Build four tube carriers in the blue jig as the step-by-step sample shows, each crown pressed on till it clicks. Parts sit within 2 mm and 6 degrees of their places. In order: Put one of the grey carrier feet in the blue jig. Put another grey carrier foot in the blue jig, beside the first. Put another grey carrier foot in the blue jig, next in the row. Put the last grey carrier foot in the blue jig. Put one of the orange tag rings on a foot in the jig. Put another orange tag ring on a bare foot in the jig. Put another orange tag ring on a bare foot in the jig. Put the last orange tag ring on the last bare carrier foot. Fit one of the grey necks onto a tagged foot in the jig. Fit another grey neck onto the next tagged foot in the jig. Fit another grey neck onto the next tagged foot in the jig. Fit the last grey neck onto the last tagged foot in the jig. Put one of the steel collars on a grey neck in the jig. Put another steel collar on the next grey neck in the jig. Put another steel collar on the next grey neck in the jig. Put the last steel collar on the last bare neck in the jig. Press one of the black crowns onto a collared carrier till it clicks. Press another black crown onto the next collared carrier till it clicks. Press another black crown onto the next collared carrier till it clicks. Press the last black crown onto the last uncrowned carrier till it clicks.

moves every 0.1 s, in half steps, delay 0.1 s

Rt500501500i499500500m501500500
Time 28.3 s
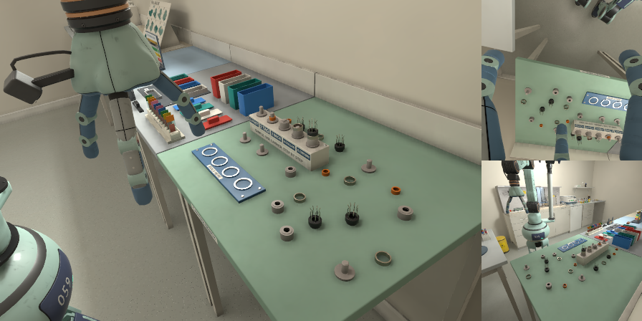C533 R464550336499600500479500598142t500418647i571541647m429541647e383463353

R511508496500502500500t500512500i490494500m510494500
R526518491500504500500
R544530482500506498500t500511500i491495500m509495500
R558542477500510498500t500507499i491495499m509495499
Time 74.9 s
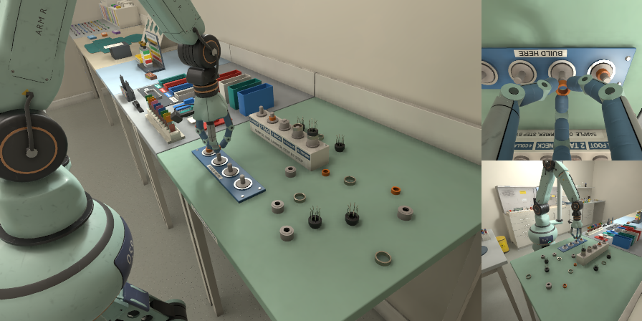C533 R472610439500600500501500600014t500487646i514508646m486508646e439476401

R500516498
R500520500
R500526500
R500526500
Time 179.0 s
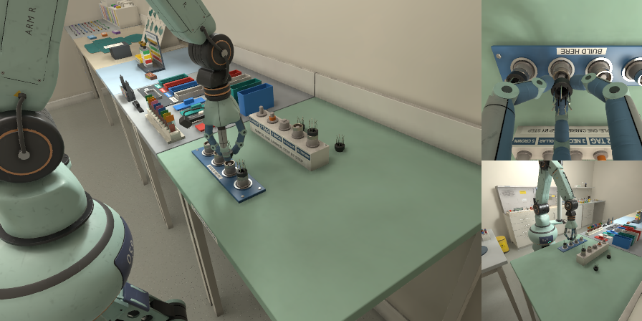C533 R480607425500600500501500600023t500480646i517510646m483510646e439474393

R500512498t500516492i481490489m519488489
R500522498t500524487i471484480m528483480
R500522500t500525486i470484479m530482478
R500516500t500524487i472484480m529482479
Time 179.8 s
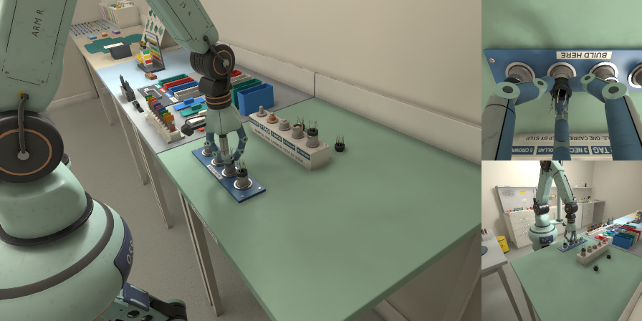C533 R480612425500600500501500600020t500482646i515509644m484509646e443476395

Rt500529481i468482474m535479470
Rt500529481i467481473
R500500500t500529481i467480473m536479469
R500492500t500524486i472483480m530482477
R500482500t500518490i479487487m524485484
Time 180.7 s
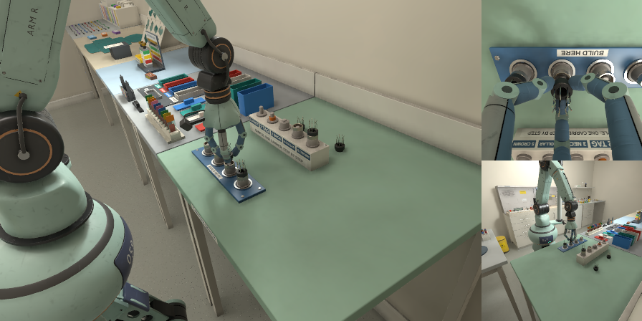C533 R480608425500600500501500600021t500481645i517509645m484509646e440474394

Rt500507497i492497496m507494496
Ri492497497
R500502500t500509497i490495496m510493495
R502512500t500516492i481489489m520487487
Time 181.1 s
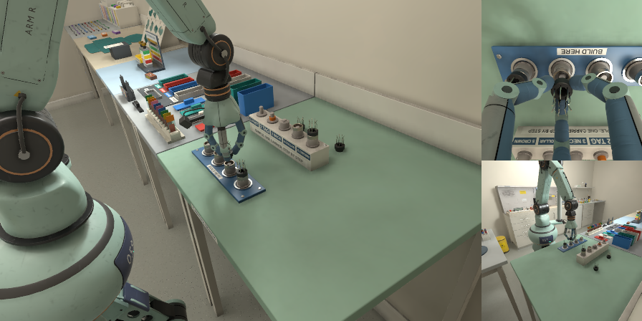C533 R480607425500600500501500600022t500481646i517510645m484509646e439474393

R502522500t500524486i472484480m529482478
R502522500t500524486i472484480
R500516500
R500512500
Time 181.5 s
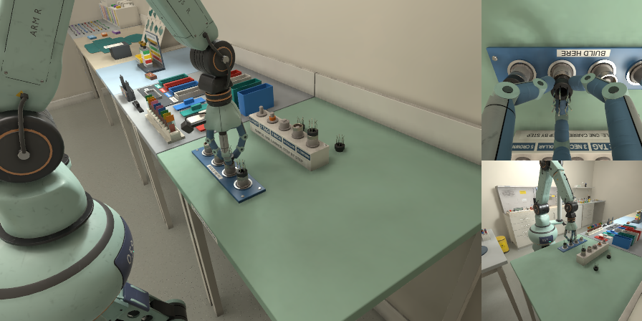C533 R480610425500600500501500600020t500482645i516509645m485509645e442476395

R500510500
R500508500
hold
Rt500524486i470483479m530481478
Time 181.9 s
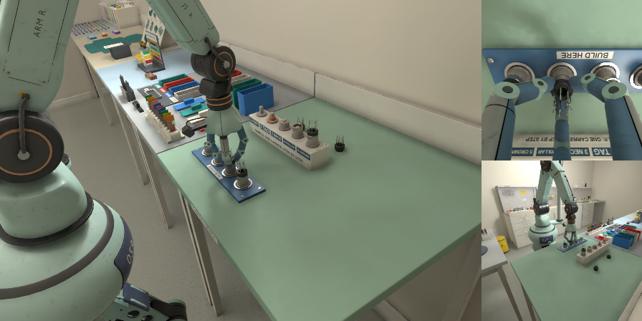C533 R480613425500600500501500600020t500482645i516509645m485509645e443477396

R500502500t500528483i467482474m533480473
R500504500t500532478i463479467m537477466
R500512500
R500522500
R500528500t500531479i463479468
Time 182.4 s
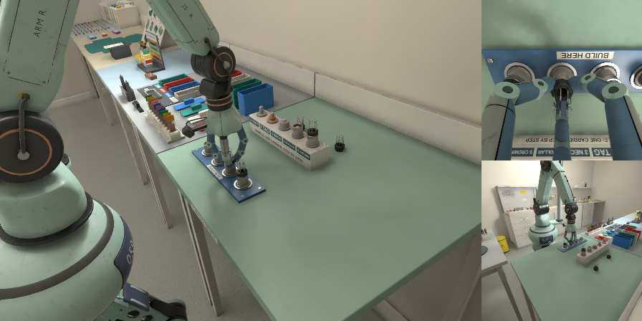C533 R480613425500600500501500600019t500483645i516509644m485509645e444477396

R500532500
R500532500
R500528500m537478468
R500518500
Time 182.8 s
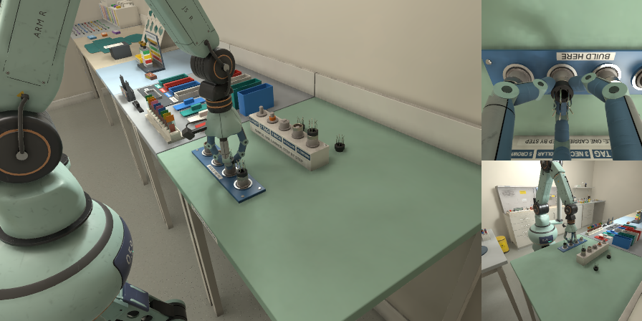C533 R480614425501600500501500600019t500483644i516509644m485509644e444478397

R500506500
R500496500
R500490500
Rt500529482i465480471m535479470
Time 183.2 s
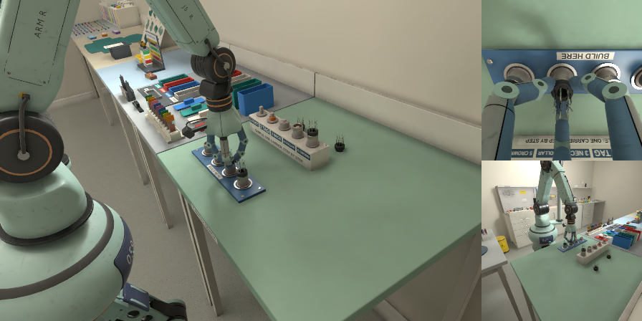C533 R480613425500600500501500600019t500483644i516509644m485510645e444477396

R500496500t500524487i470483478m530481477
Rt500522488i472485480m528482479
Ri471485480m527482480
hold
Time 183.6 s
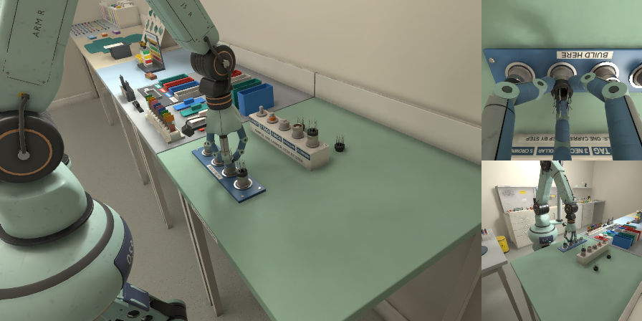C533 R480612425500600500501500600020t500482645i516508645m485510645e443477396

hold
R500504500
R500510500t500518491i478488487m522487486
Rt500506497i492496496m508495496
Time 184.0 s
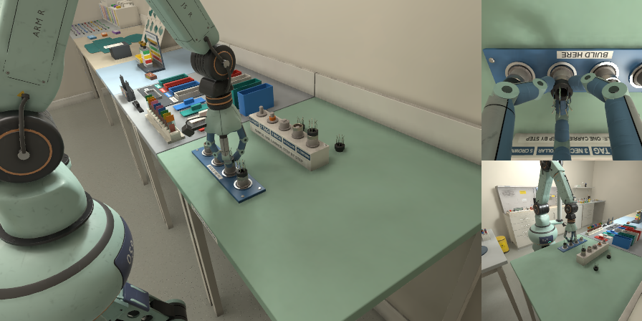C533 R480612425500600500501500600020t500482645i516508645m485509645e443477396

Rt500499500i501500500m499500500
Rt500497500i502501500m497501500
Rt500496500i503502500m497502500
Rm498501500
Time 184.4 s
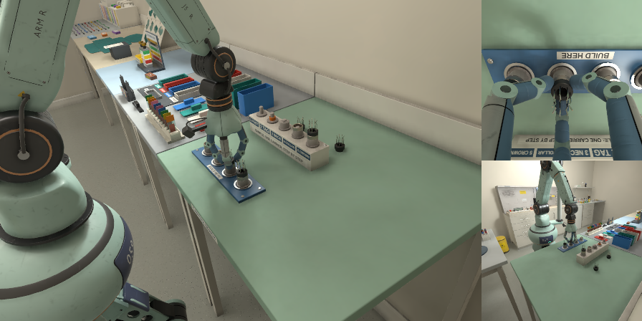C533 R480613425500600500501500600024t500480645i518509645m483510645e444477396

Rt500499500
Rt500498500i501501500m497501500
R500498500t500498501i502502501m496502501
R500484500500498500500t500497501
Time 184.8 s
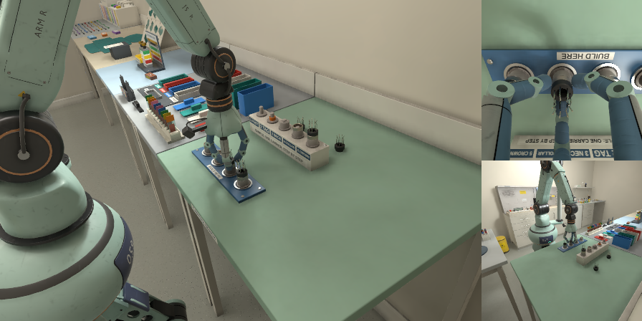C533 R480613425500600500501500600030t500477645i520511645m481512645e444477396

R500466500500494500500i502502501
R500444500500490500500
R508428502500488500500
R531422508500488500500t500499500
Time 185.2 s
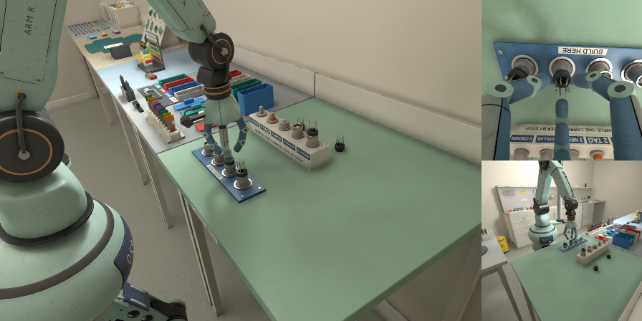C533 R480604425500600500495500600035t500474646i522513646m478513646e439474393

R557426513500488500500
R578438517500488500500m499500500
R589452522500486500500
R595466523500486500500
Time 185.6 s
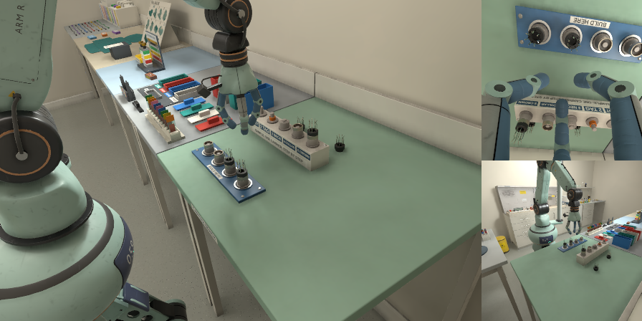C533 R494589428500600500486500599036t500474646i522513646m478513646e436472390

R599474524500488500500
R601482524500488500500
R601490524500486500500
R601500524500486498500
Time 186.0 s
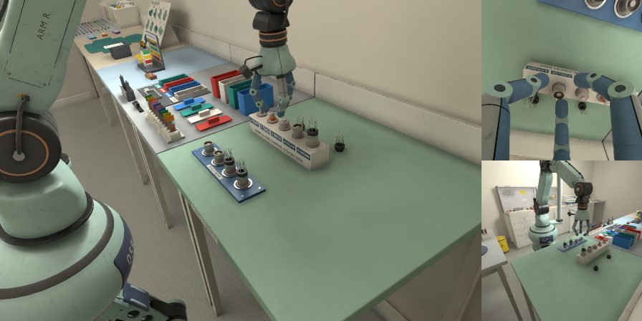C533 R516583433499600500476500597036t500474646i522513646m477513646e448479394

R601508524500488498500
R599520524500488498500
R597532523500488498500
R589548522500488498500
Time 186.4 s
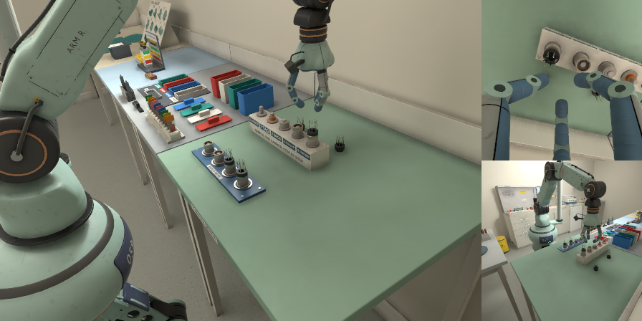C533 R538586438499600500467500594036t500474646i522513646m477513646e463493401

R578562519500486498500
R557570513501486496500
R537572509501488496500
R519558506500492498500
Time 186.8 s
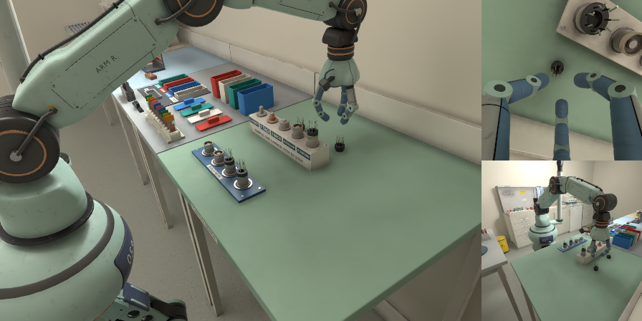C533 R553600442499600500457500590036t500474646i522513646m477513646e476514406

R508542502500494498500
R502522500
hold
hold
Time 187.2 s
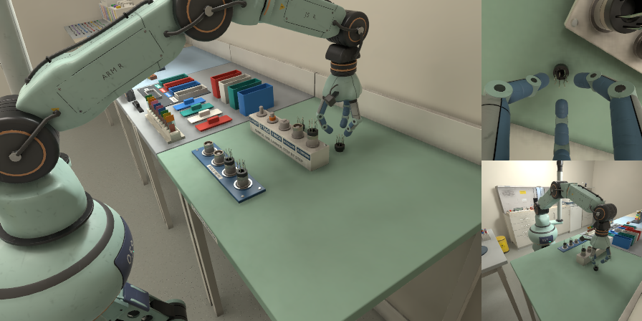C533 R555607442500600500454500589036t500474646i522513646m477513646e479520407

R500500500
R500504500
R502518500
R504536503
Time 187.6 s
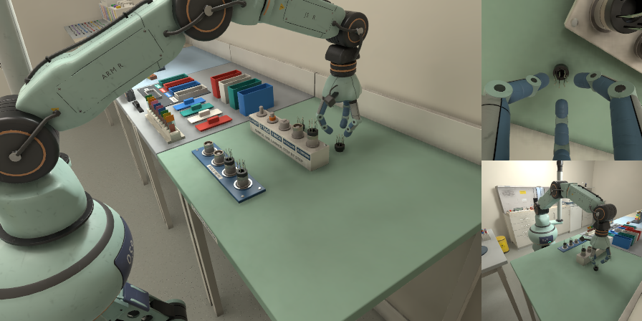C533 R555608442500600500454500589036t500474646i522513646m477513646e479520407

R504548503
R500552500
R500540500
R500526500
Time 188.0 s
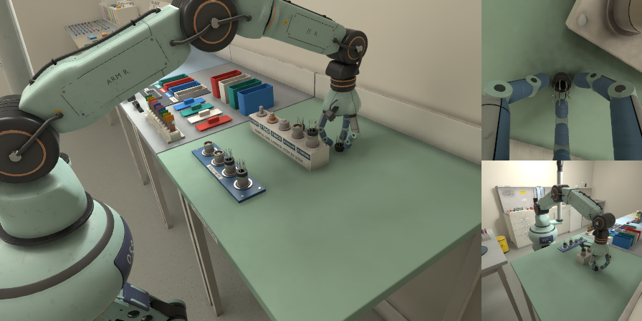C533 R555618442500600500454500589036t500474646i522513646m477513646e481525408

R500512500
hold
hold
Rt500504500i496498500m504498500
hold
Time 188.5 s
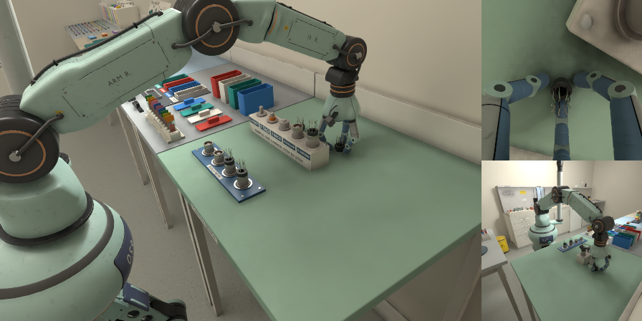C533 R555620442500600500454500589036t500474646i522513646m477513646e481527408

hold
Rt500504500i496498500m504498500
Rt500504500i496498500m504498500
hold
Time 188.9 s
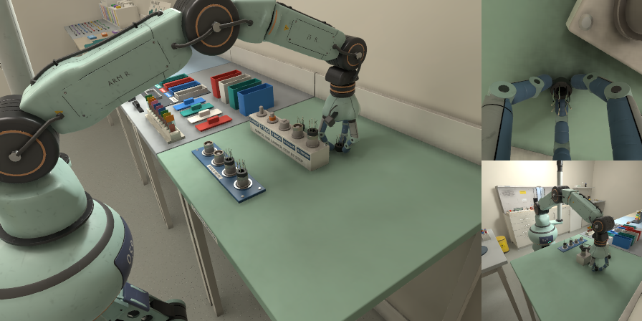C533 R555620442500600500454500589028t500478646i519511646m481511646e481527408

Rt500499500i501500500m501499500
Rt500502499i496498498m504498498
Rt500506497i492495496m508495496
Rt500509497i489494495m510494495
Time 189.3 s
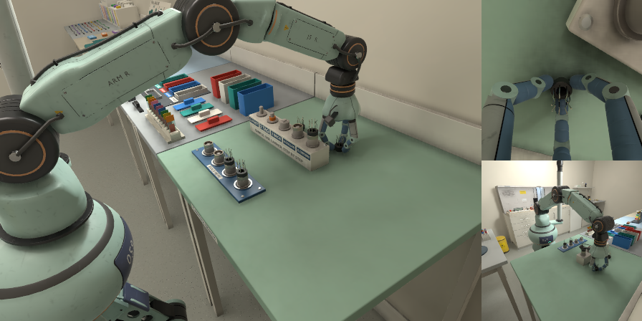C533 R555620442500600500454500589024t500479646i517510646m483510646e481527408

R500498500t500508497
R500486500500502500500
R498472502500504500500
R489454504500508500500
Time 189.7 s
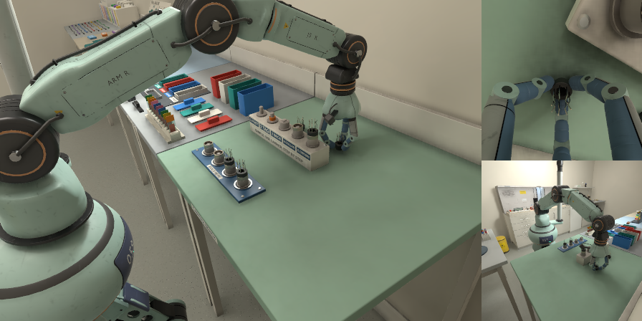C533 R555618442500600500455500589022t500481646i516509646m484509646e481526408

R476440508500512500500
R455430513500512502500
R433430519500512502500
R418438523500514500500
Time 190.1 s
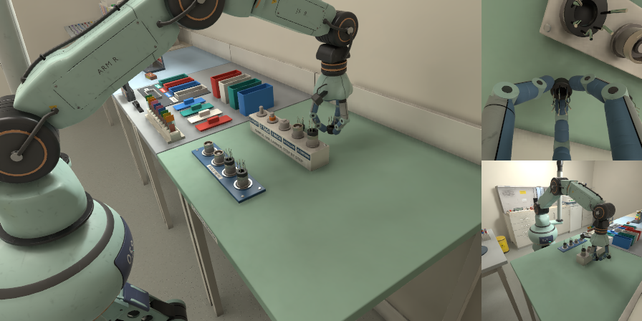C533 R548605445500600500462500593022t500481646i516509646m483509646e476515408

R410448521500514500500
R405458516500512502500
R400464511500512502500
R397472506500514502500
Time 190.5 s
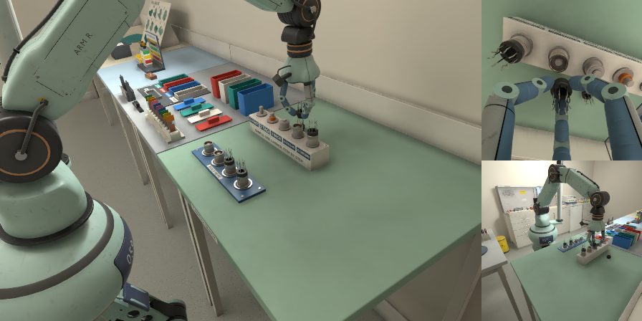C533 R527594449501600500472500596022t500481646i516510646m483509646e463496407

R396480502500514502500
R397488494500512502500
R394494487500512502500
R396502481500512502500
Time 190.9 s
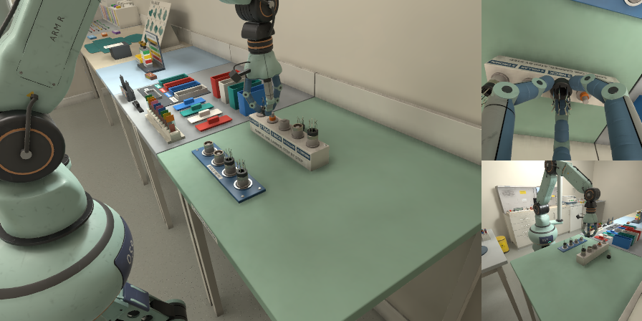C533 R504590448501600500482500598022t500481646i516510646m483509646e449483403

R396510478500512502500
R403522473500514502500
R408536470500514502500
R428548474500512502500i491493496
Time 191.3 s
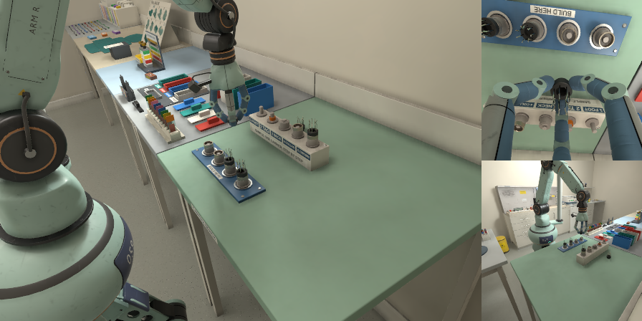C533 R482594443501600500492500600022t500481646i516510646m483509646e437474397

R447554477500512502500
R472550486502510502500
R489540496500506502500
R496524499
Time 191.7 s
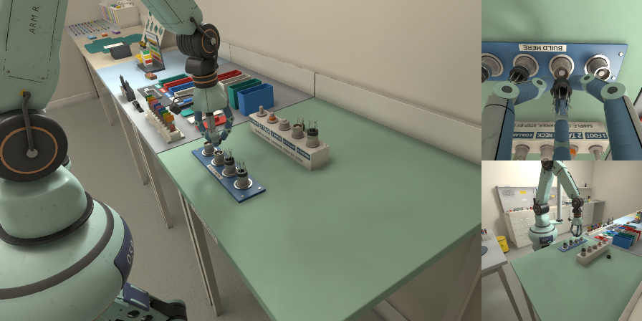C533 R472605439500600500500500600022t500481646i516509646m484509646e436474398

R500506500500500500500
R500500500
hold
R500502500t500511495i487492492m513492493
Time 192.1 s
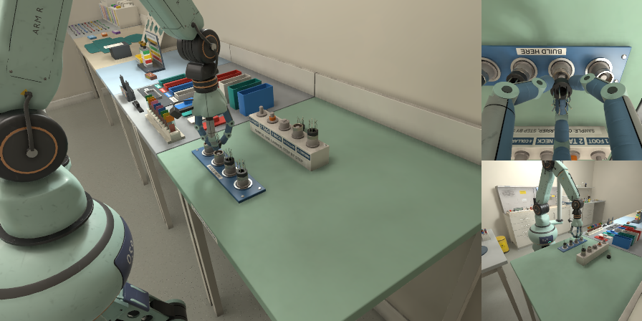C533 R472607439500600500500500600022t500481646i516509646m484509646e438475399

R502512500t500521488i474485481m526485482
R502520498t500532479i463478466m537479467
R500520500t500533478i463478466m538478466
R500516500
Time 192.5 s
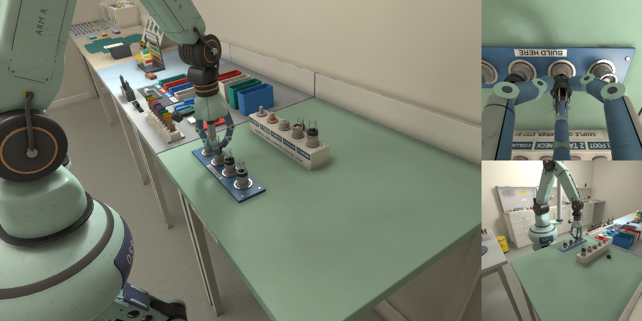C533 R472610439500600500500500600019t500482645i515508645m485509645e439476401

R500512500
R500510500
R500506500
hold
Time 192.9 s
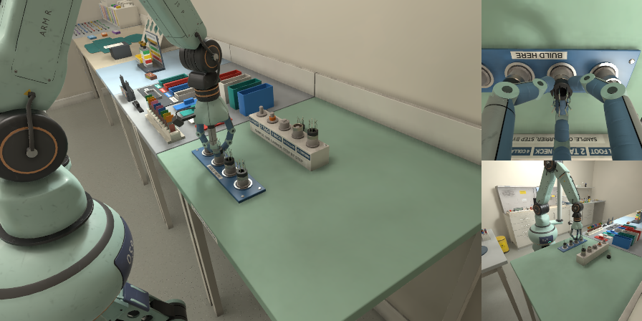C533 R472612439500600500500500600019t500482645i515508645m485509645e441478402

hold
R500512500
R500522500
R500528500
